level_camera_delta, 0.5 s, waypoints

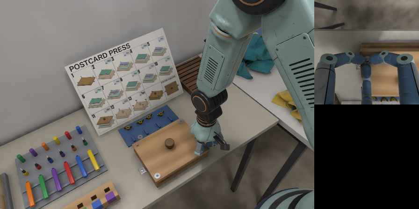R 104 722 435, 0 100 0, -100 0 -2, 13, tips 0 -14 133, 13 8 133, -12 7 132. Base. Camera 1559, -6 75 66, 100 8 0

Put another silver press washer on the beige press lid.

R500504498500500500487t500503498i495495496m503496497 B501500500
